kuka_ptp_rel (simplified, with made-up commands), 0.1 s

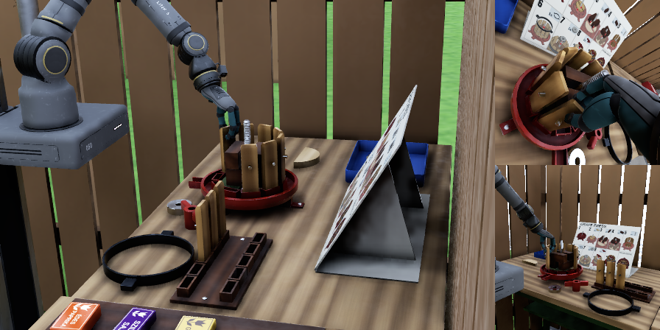R joints -64 33 -50 119 -20 19 78, 483 64 154, 0 0 -100, 81 -59 0, 7, tips 13 30 104, 20 50 105, 5 49 105. Torso joints 576. Base. Camera 979 -1475 670, -26 90 -35, 96 27 -4

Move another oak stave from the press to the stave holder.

PTP_REL {A1 -0.88, A2 -2.54, A3 -1.18, A4 0.01, A5 -0.96, A6 1.66, A7 -1.21}
GRIP(0.0)
